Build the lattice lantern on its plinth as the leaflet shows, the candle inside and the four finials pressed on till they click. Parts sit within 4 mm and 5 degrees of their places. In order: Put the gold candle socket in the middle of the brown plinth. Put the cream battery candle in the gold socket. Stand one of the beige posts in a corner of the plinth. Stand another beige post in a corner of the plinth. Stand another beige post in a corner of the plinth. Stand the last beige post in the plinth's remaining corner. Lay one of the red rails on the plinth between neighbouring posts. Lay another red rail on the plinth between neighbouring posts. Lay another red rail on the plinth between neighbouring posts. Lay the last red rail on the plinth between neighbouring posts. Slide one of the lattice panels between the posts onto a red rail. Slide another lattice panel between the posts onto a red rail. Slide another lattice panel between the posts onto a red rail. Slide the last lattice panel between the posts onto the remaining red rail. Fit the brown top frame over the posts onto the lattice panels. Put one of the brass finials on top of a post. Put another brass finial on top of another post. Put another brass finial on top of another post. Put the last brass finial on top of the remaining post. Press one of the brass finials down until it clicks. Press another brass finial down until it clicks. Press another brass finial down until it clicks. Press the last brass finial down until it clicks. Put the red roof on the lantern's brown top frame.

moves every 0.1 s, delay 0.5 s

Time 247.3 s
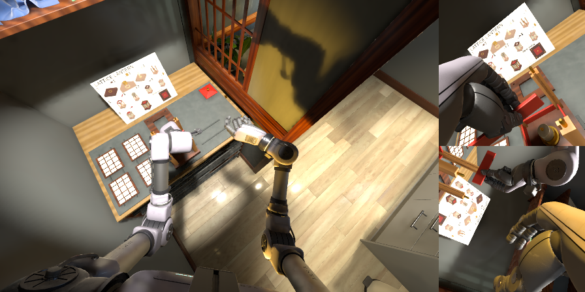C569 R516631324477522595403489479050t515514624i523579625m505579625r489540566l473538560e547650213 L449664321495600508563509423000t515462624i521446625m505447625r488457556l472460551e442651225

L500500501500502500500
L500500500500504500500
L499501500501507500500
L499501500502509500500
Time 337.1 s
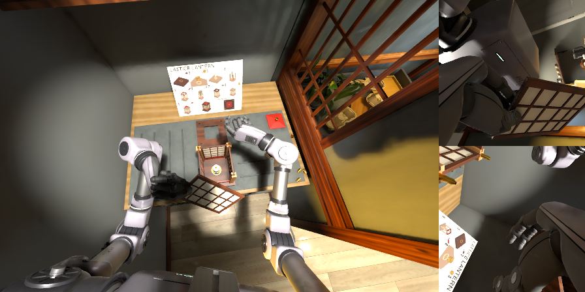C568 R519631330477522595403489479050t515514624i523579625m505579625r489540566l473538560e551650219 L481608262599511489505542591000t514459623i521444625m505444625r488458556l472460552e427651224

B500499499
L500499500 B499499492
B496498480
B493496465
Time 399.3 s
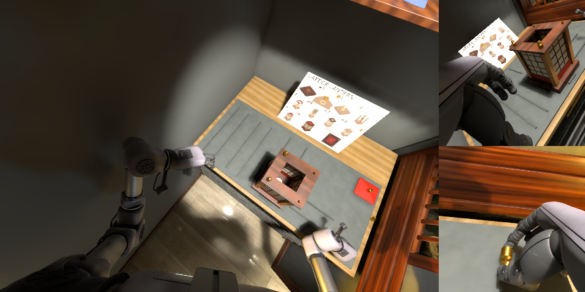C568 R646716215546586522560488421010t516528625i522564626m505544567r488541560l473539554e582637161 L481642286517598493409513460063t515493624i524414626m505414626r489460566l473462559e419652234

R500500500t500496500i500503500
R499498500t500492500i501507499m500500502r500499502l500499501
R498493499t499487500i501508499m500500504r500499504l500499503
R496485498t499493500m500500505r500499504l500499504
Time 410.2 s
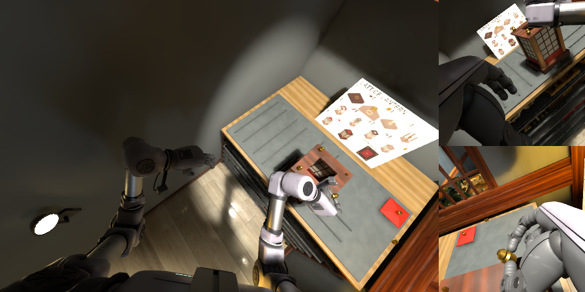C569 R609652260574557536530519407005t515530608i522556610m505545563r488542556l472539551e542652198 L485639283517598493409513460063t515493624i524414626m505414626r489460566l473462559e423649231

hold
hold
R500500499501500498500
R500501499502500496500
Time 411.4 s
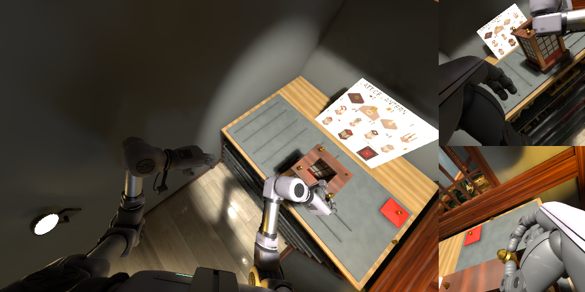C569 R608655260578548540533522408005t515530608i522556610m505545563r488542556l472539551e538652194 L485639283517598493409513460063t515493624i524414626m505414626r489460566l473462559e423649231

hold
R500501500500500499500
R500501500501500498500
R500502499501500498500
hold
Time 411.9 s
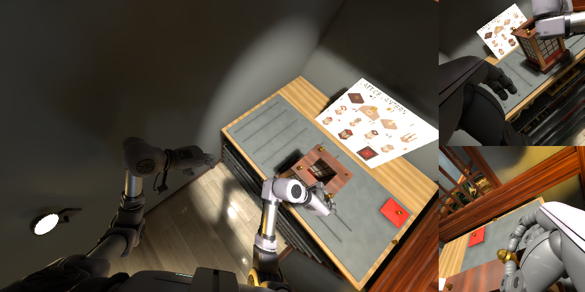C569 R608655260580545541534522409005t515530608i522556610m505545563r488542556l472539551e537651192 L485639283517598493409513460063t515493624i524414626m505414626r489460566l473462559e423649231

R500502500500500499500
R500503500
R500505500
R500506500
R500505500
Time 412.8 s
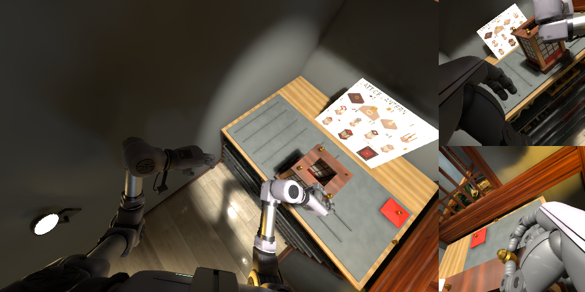C569 R608657260581542541535522409005t515530608i522556610m505545563r488542556l472539551e537651191 L485639283517598493409513460063t515493624i524414626m505414626r489460566l473462559e423649231

Rt501503499i500497498
R500499500t500500499i500499500
Rt500499500i500501500
Rt500499500
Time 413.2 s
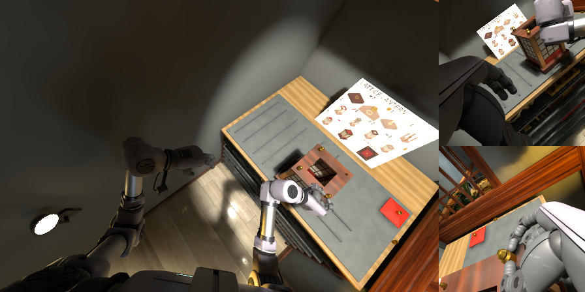C569 R608659260581542541535522409005t515530608i522556610m505545563r488542556l472539551e537651190 L485639283517598493409513460063t515493624i524414626m505414626r489460566l473462559e423649231

Rt500499500i500502500
R500499500t500498500i500502500
R500496500500501501500t500495500i500505500m500500501r500500501
R500490501500502502500t500493500i501510500m500499505r500498505l500499504
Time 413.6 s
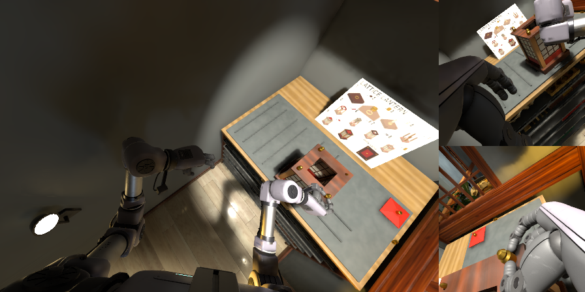C569 R608659260581542541535522409006t515530608i522556610m505545563r488542556l472539551e537651190 L485639283517598493409513460063t515493624i524414626m505414626r489460566l473462559e423649231

R501478501500504504500t500492502i501511500m500500506r500497506
R502466502501506504500t501496500m500500506r500498506l500499505
R505459503505507501500t501500500m500500506r500500505l500499504
R506457504510507499500t500502499m500499505r500500504l500499504
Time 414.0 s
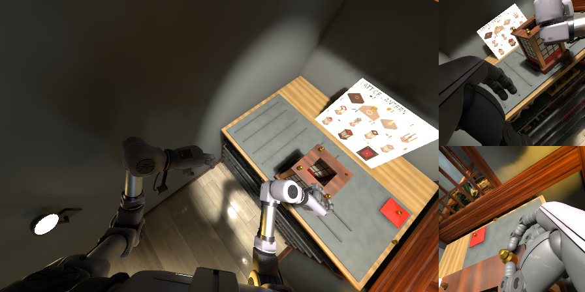C569 R608658260581542541535522409009t515528608i522559610m505545563r488542556l472539551e537651190 L485639283517598493409513460063t515493624i524414626m505414626r489460566l473462559e423649231

R506467503511506497500
R505477502510504497500
R503489500
hold
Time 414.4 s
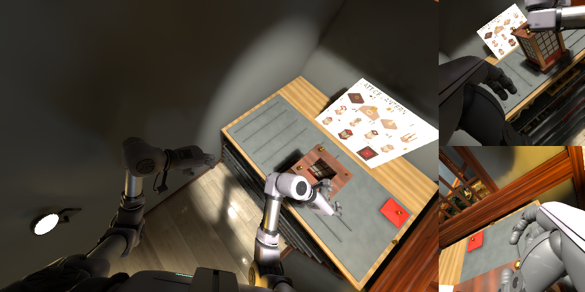C569 R608650260581546537528524407021t515520609i523569610m505544569r489540562l473538556e539652197 L485639283517598493409513460063t515493624i524414626m505414626r489460566l473462559e423649231

R500500500500500499500
hold
hold
hold
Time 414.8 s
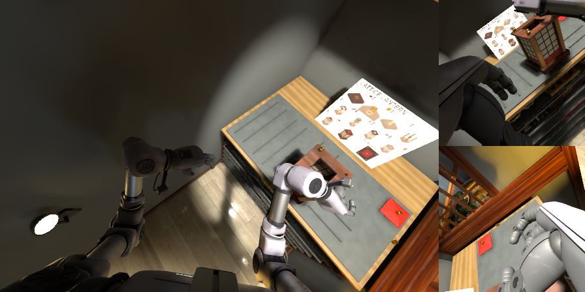C569 R611634261585538536521538410020t515522608i523570610m505543574r489540566l473537559e543652206 L485639283517598493409513460063t515493624i524414626m505414626r489460566l473462559e423649231

R500496500e500496500 L500496500e500496500
R500490500e500490501 L500490500e500490500
R500484501e500484500 L500484500e500484499
R500479500e501480501 L500479500e500480501
R500474500e501479503 L500474500e500478505
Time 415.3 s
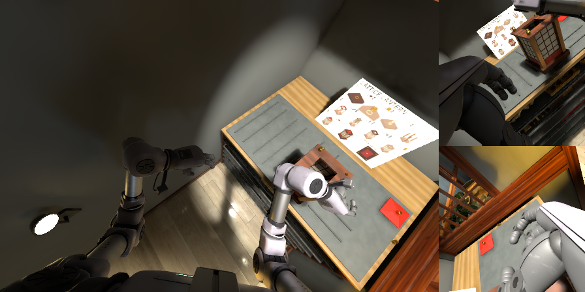C569 R611634261586537536522538410019t515522608i523570610m505543574r489540566l473537559e543652206 L485639283517598493409513460063t515493624i524414626m505414626r489460566l473462559e423649231

R500475500e501479503 L500475500e500479504
R500478500e501480501 L500478500e500480501
R500480500e500480500 L500480500e500480500
R500480500e500480500 L500480500e500480500
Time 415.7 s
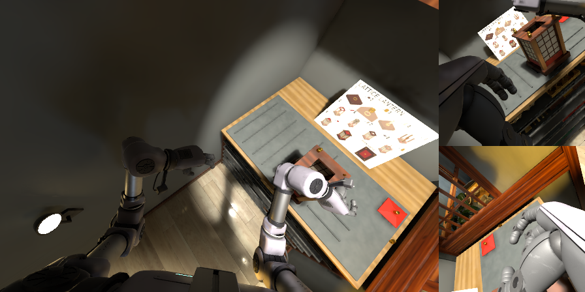C567 R611628260586537535521538410019t515522608i523570610m505543574r489540566l473537559e543648206 L486634284517598493409513461063t515493624i524414626m505414626r489460566l473462559e423645233

R500481500e500480499 L500481500e500480498
R500481500e500480499 L500481500e500480499
R500481500e500480500 L500481500e500480500
R500480500e500480500 L500480500e500480500
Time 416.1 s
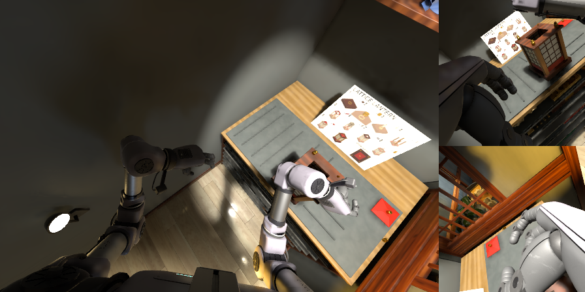C570 R612631259585537537522538410019t515522608i523570610m505543574r489540566l473537559e544651205 L486636280517598493409513460063t515493624i524414626m505414626r489460566l473462559e424648230

R500480500e500480500 L500480500e500480500
R500481500e500480500 L500480500e500480500
R500482500e500480498 L500482500e500480498
R500487500e499480495 L500487500e500481493
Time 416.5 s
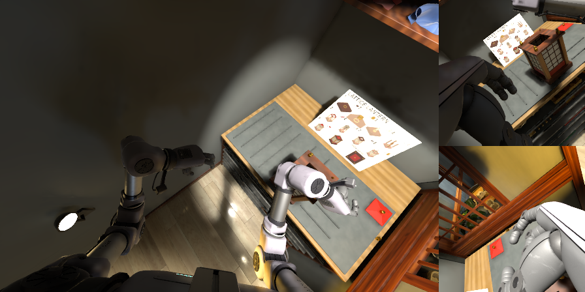C569 R608631258586537536522538410019t515522608i523570610m505543574r489540566l473537559e540652205 L482637280517598493409513460063t515493624i524414626m505414626r489460566l473462559e420649230

R500493500e499488496 L500494500e500489495
hold
R500500500
hold
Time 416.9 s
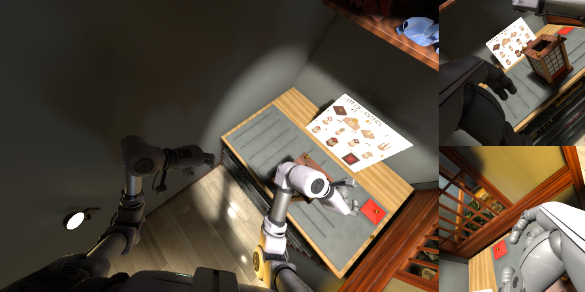C569 R609631258586537536521538410019t515522608i523570610m505543574r489540566l473537559e540650205 L483636281517598493409513461063t515493624i524414626m505414626r489460566l473462559e420647231

L500499500
hold
B502497498
B507489494
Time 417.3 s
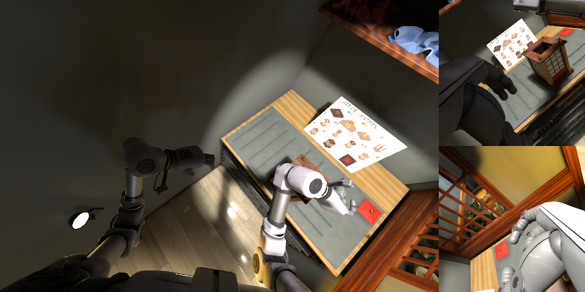C570 R611634254586537536522538410019t515522608i523570610m505543574r489540566l473537559e542653199 L485640276517598493409513461063t515493624i524414626m505414626r489460566l473462559e422650224

B513479488
B518469483
B522461478
B526454474
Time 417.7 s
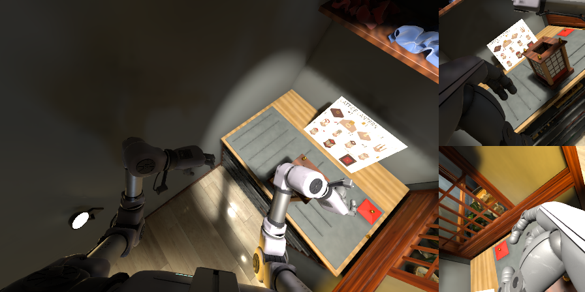C570 R611634254586537536522538410019t515522608i523570610m505543574r489540566l473537559e542653199 L485640276517598493409513461063t515493624i524414626m505414626r489460566l473462559e422650224

B529449472
B531446470
B532444469
B532444469
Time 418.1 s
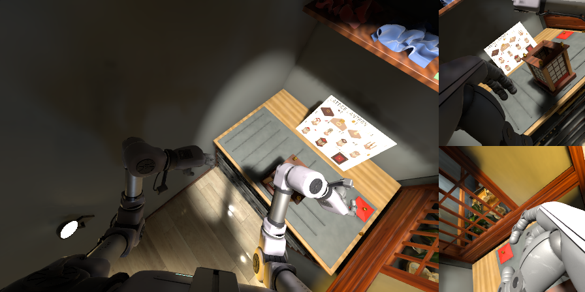C569 R613633258586537536521538410019t515522608i523570610m505543574r489540566l473537559e542652203 L487639281517598493409513461063t515493624i524414626m505414626r489460566l473462559e422649228

B531445470
B529449472
B526455475
B522462478
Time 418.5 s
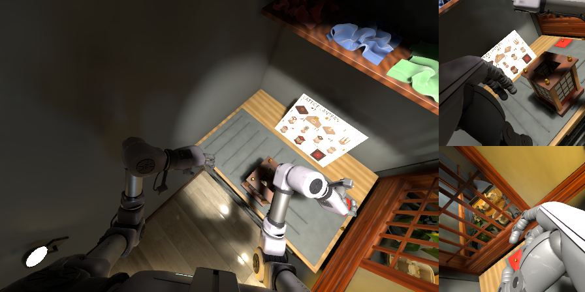C569 R613634259586537535520538410019t515522608i523570610m505543574r489540566l473537559e541653204 L488640283517598493408513462063t515493624i524414626m505414626r489460566l473462559e421650230

B517471483
B511480489
B506490495
hold
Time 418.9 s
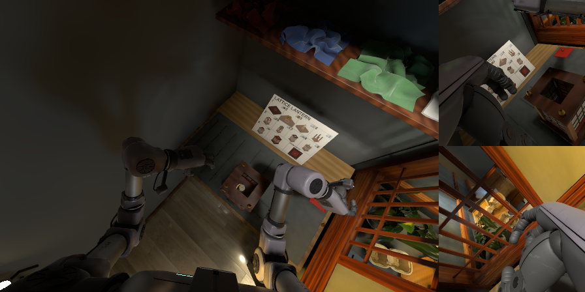C568 R613634262585537538524538411019t515522608i523570610m505543574r489540566l473537559e545653206 L486640282517598493410513459063t515493624i524414626m505414626r489460566l473462559e425650229

hold
hold
hold
hold
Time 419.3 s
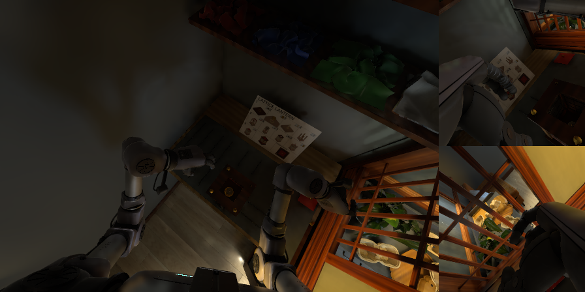C568 R613634262585537537522538410019t515522608i523570610m505543574r489540566l473537559e545653207 L487640284517598493409513460063t515493624i524414626m505414626r489460566l473462559e424650231

Rt500499502i500502503
Rt500494509i501509511
Rt500481515i502522515
Rt500473513i503528511
Rt500473505i502523503
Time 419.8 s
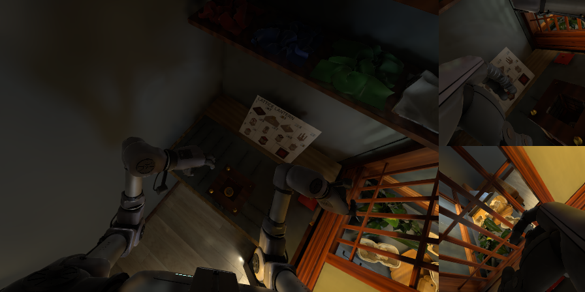C568 R612634262585537537522538410019t515522608i523570610m505543574r489540566l473537559e545653207 L486640283517598493409513460063t515493624i524414626m505414626r489460566l473462559e424650231

hold
hold
hold
R500501500499500500500t500502501
R502507499494498500500t500508501i500496501
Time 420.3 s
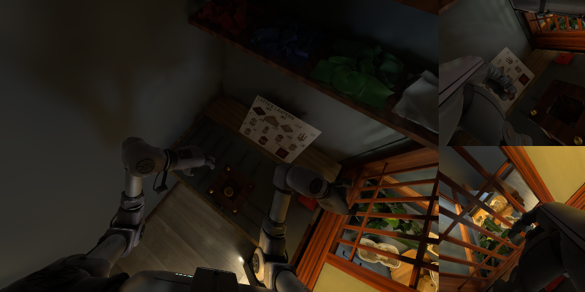C568 R612634262585537537522538410049t515504624i525594626m505543574r489540566l473537559e545653207 L486640283517598493409513460063t515493624i524414626m505414626r489460566l473462559e424650231

R504514498488496501500t500512501i499493501
R506525496479494502500t500512501i499491501
R508535495470492502500t500509501i499490500
R510542493466489504500i499490500
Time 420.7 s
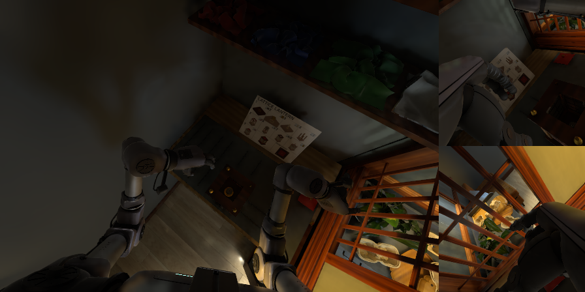C568 R612634262585537537522538410071t515488623i526605625m505543574r489540566l473537559e545653207 L486640283517598493409513460063t515493624i524414626m505414626r489460566l473462559e424650231

R511545492464488505500i499490499
R512547492464487506500t500501498i499490500
R513547491465487508500t500505499i499490500
R513549490465486509500t500508499i499489500
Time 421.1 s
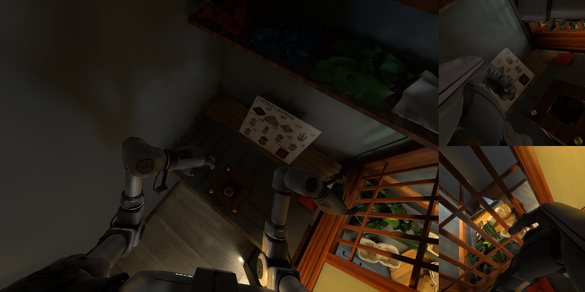C568 R614641261583545534527521406057t515498624i525597626m505543574r489540566l473537559e547653203 L486640283517598493409513460063t515493624i524414626m505414626r489460566l473462559e424650231

R513550490466485510500t500510500i500495500
R514552489466484512500t500510500i500495500
R515552488467483513500t500510500i500496500
R515554487468482514500t500500499i500495500
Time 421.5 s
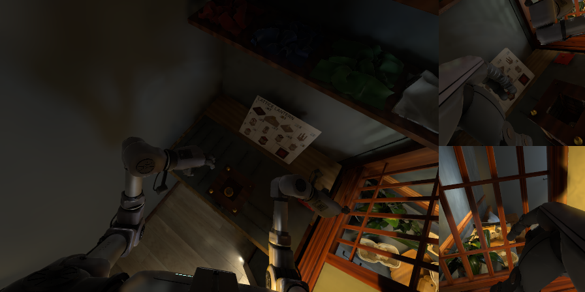C568 R619664257573567515546468418043t515505625i524582626m505543574r489540566l473537559e554653194 L486640283517598493409513460063t515493624i524414626m505414626r489460566l473462559e424650231

R515554487470482515500t500498500i500499500
R516556485471481517500t499500500
R515558484473480518500t500504500i500501500
R515560482475478520500t500501500i500499500
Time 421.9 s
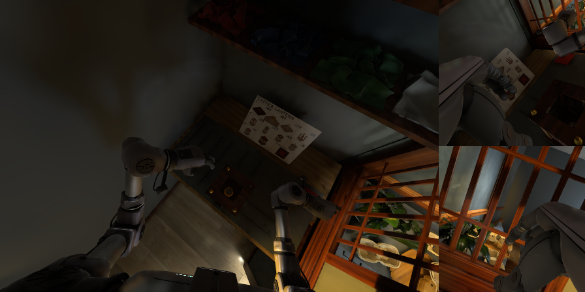C568 R625687251561579491569442456027t515516624i523574626m505543574r489540566l473537559e560652189 L486640283517598493409513460063t515493624i524414626m505414626r489460566l473462559e424650231

R515560482477478521500t501505500i500494499m500500499r500501499l500500499
R515557481482480520500t500501500i500500499m500500501r500500501l500501500
R514550482488483519500t500502500i500502500r500500501l500500501
R510534486494489513500m500500501l500500501
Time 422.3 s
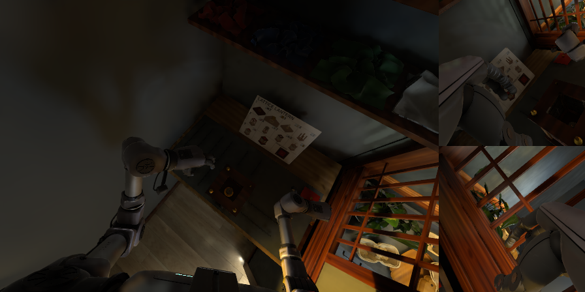C568 R632712244547582468587451505025t515517624i523572626m505543574r489540566l473537559e565651186 L486640283517598493409513460063t515493624i524414626m505414626r489460566l473462559e424650231

R506520490498494507500
R501510496
R501503499
R500500501500500500500
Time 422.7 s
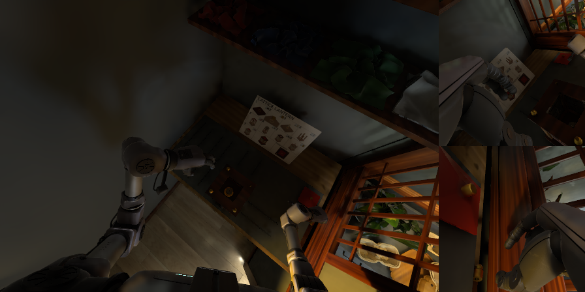C568 R638738234535581453589486543020t515521624i522569625m505543574r489540566l473538559e572651188 L486640283517598493409513460063t515493624i524414626m505414626r489460566l473462559e424650231

hold
hold
hold
hold
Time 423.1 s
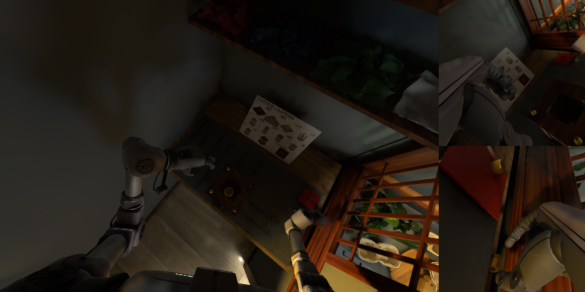C568 R640746231531582453586496551021t515521624i523572625m505543575r489540566l473538560e575650190 L486640283517598493409513460063t515493624i524414626m505414626r489460566l473462559e424650231

R502504498
R504508496
R505511494500499501500
R505512493
R504509494
R503505496
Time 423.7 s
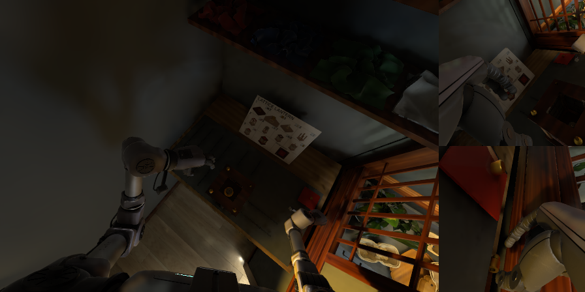C568 R640746231531582453586497551021t515521624i523572625m505543575r489540566l473538560e575650190 L486640283517598493409513460063t515493624i524414626m505414626r489460566l473462559e424650231

hold
hold
hold
hold
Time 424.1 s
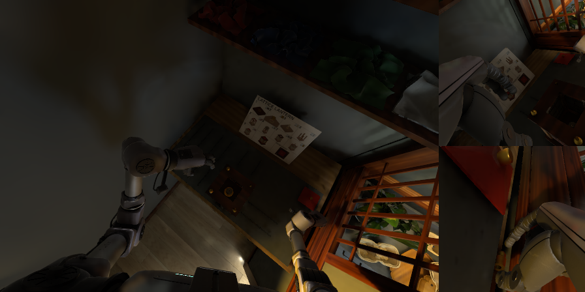C568 R642750228531582453586497552021t515521624i523572625m505543575r489540566l473538560e577650193 L486640283517598493409513460063t515493624i524414626m505414626r489460566l473462559e424650231

R500501500t500502500i500499500
R500502500t500505500i500496500
Ri500496500
Rt500504500i500496500
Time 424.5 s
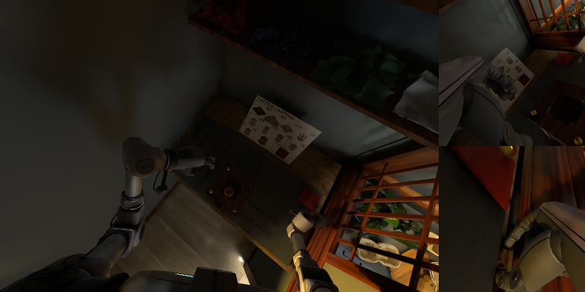C568 R643752227531583453585497552021t515521624i523572625m505543575r489540566l473538560e577650194 L486640283517598493409513460063t515493624i524414626m505414626r489460566l473462559e424650231

Rt500504500i500495500
hold
Rt500499500i500499500
Rt501504499i500496499m500500499r500500499l500500499
Rt501508498i500492497m500500497r500500497l500500497
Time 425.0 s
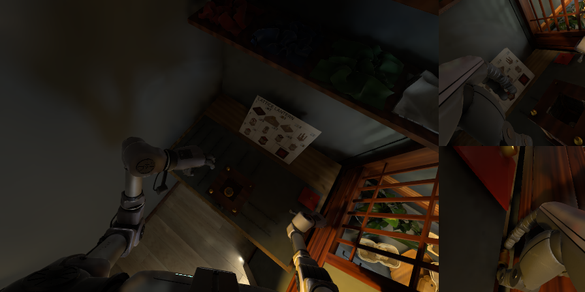C568 R643752227531583453585497552015t515525624i522568625m505543575r489540566l473538560e577650195 L486640283517598493409513460063t515493624i524414626m505414626r489460566l473462559e424650231

Rt500509498i499491497
Ri499493498m500500497r500500497l500500497
Rt501505499i500497499m500500497r500500497l500500498
Rt502504500i500497500m500500497r500500497l500500498
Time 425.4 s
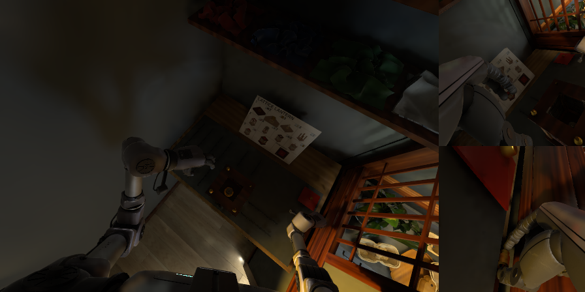C568 R643752227531583453585497552014t515526624i522567626m505543575r489540566l473538560e577650195 L486640283517598493409513460063t515493624i524414626m505414626r489460566l473462559e424650231

R500499501m500500497r500501498l500501498
R500494502t502504499m500501498
R498488502500501500500l500501500
R494483502502505499500
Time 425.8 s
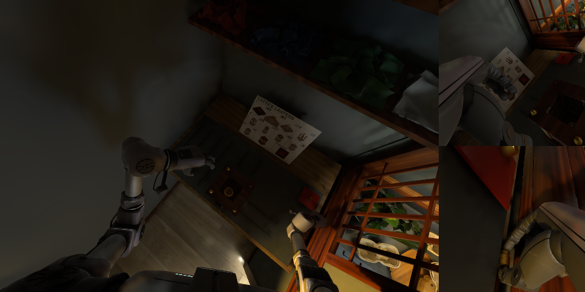C568 R643752227531583453585497552011t514528624i522565625m505543571r489540563l473538556e577650195 L486640283517598493409513460063t515493624i524414626m505414626r489460566l473462559e424650231

R488482501503512499500
R481485496505521501500
R476490491507530502500t500505499i499495498
R474495487507535503500t500506499i499494498m500500499r500501499l500500499
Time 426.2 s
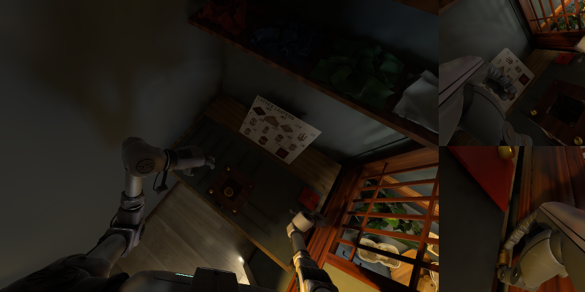C568 R642750228531583453586497552012t515527624i522566626m505544568r489541560l473539554e577650194 L486640283517598493409513460063t515493624i524414626m505414626r489460566l473462559e424650231

R474498486507537504500t500507499i499493498m500500498r500501498l500500498
R473499484506539505500t501508498i499493498r500501498
R472500483504539505500t502509498i499492498m500500497r500501498l500501498
R471500482501539506500m500501498r500501498
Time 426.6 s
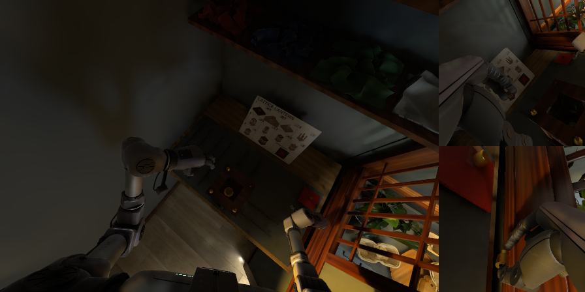C568 R636743227519586453596495529012t515527624i522566626m505544567r489541560l473539555e574650187 L486640283517598493409513460063t515493624i524414626m505414626r489460566l473462559e424650231

R470500482499538506500i499492498m500501498l500501498
R468500481497539506500
R466500480495539506500
R467500480493537506500
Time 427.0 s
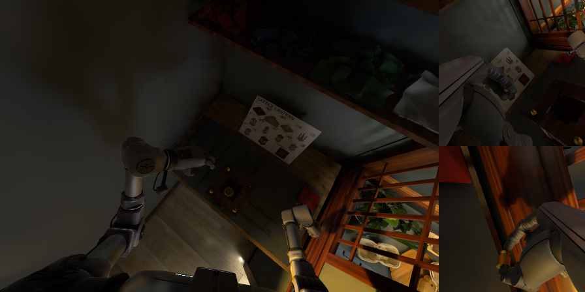C568 R622743220488591460596501473011t514528624i522565625m505544565r488542558l473539553e572650187 L486640283517598493409513460063t515493624i524414626m505414626r489460566l473462559e424650231

R468500481492534505500
R474503486492527504500
R481508490493519504500
R491513495496511502500
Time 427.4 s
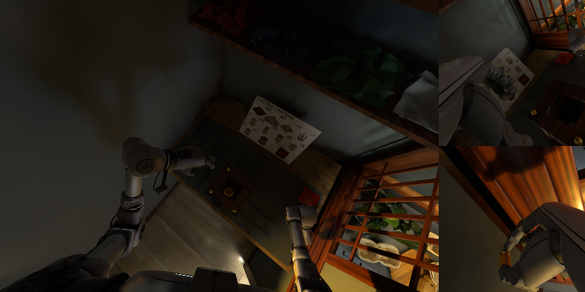C568 R607743213461589475565507425011t515529624i522565625m505545563r488543556l472540551e574650187 L486640283517598493409513460063t515493624i524414626m505414626r489460566l473462559e424650231

R497514498
R499511499
R500507500
Rt502506499i499493498r500500499
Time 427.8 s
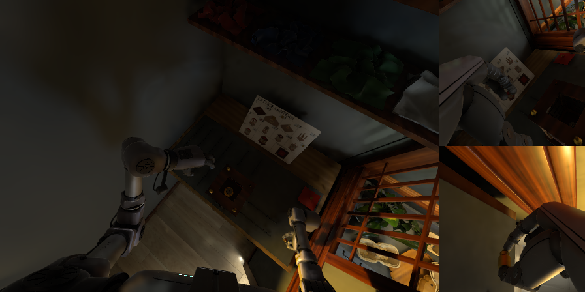C568 R594744206447584487525501403011t515529624i522565625m505545563r488543556l472540551e577649186 L486640283517598493409513460063t515493624i524414626m505414626r489460566l473462559e424650231

Rt502504499i500496499m500499501r500499500l500500501
Rt502503499i500497499m500499502r500499502l500499502
Rm500499503r500499503l500499503
Rt501503500l500499502
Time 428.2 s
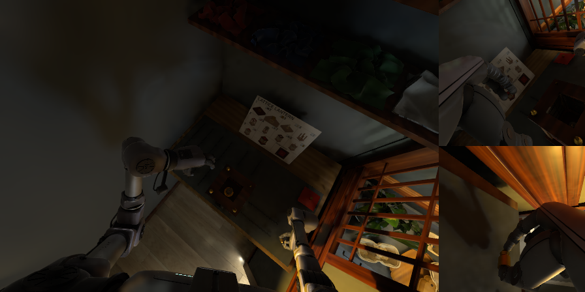C568 R592749205445583488519499402011t515529624i522565625m505545563r488543556l472540551e577650191 L486640283517598493409513460063t515493624i524414626m505414626r489460566l473462559e424650231

Rt500501500i500499500m500500499r500500499l500500499
R500499500t499500500i500500501r500501498l500501498
Ri500501500
Rt500499500r500500499
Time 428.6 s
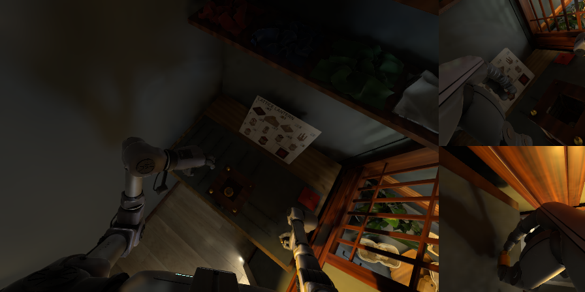C568 R592749205445583488519499402011t516528624i522565625m505544565r488542557l472539552e577650192 L486640283517598493409513460063t515493624i524414626m505414626r489460566l473462559e424650231

Rt500498500i500501499
Rt500496500i500503500
R502497500t500493500i501507500m500500503r500499503l500499502
R503493501t500493500i501507500m500500506r500499505l500499504
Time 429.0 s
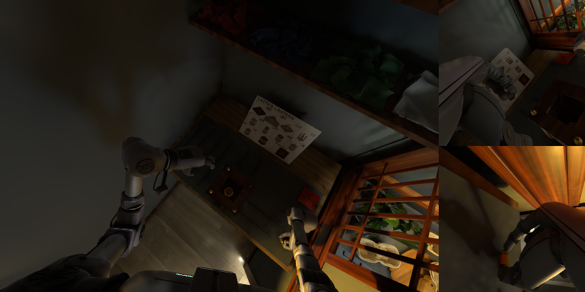C568 R592749205445583488519499402012t515528624i522566626m505544564r488542557l472540552e577650192 L486640283517598493409513460063t515493624i524414626m505414626r489460566l473462559e424650231

R506485501m500499507r500499505l501498505
R508479501m500500506r500499505l500499505
R507480501m500500504r500499505l500499504
R504486501
